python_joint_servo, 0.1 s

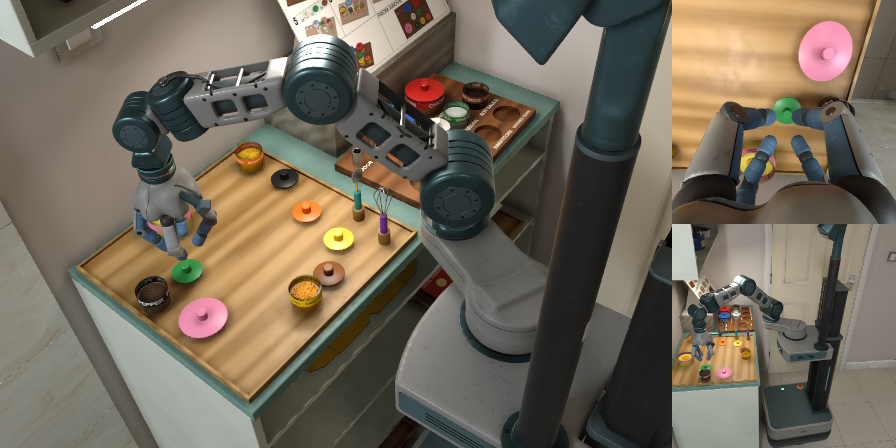R joints 27 -59 39 73 -1 69 -13, 609 171 916, -1 0 -100, 71 70 -1, 36, tips 0 -27 157, 27 0 157, 0 27 157, -28 0 157. Torso joints 557. Base. Camera -188 668 1838, 46 -53 -72, -80 -60 -7
arm.servo_j([0.477, -1.024, 0.677, 1.272, -0.011, 1.198, -0.219])
arm.gripper.move(0.036)
arm.move_thumb(0.000, -0.027, 0.157)
arm.move_index(0.027, 0.000, 0.157)
arm.move_middle(0.000, 0.027, 0.157)
arm.move_ring(-0.028, 0.000, 0.157)
torso.move(0.557)
base.move(0.000, 0.000, 0.000)

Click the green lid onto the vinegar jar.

arm.servo_j([0.468, -1.023, 0.704, 1.274, -0.009, 1.161, -0.213])
arm.move_ring(-0.027, 0.000, 0.157)
base.move(0.000, 0.000, -0.001)
